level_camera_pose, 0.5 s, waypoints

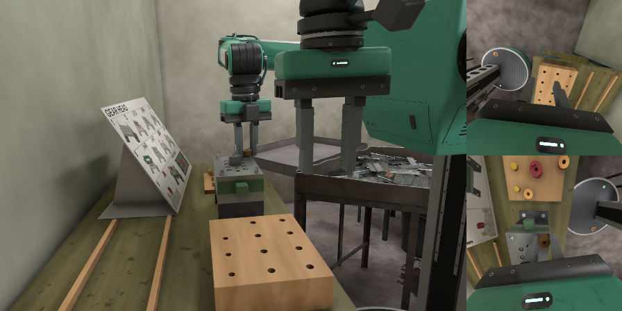R 26 173 734, 0 100 1, 95 0 31, 23. L 104 97 349, 0 100 0, -99 0 -10, 39. Camera 1141, -1 24 97, 100 4 0
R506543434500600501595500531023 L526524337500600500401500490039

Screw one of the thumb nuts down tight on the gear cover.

R506543433499600499565500424000 L526524337501600500401501490039
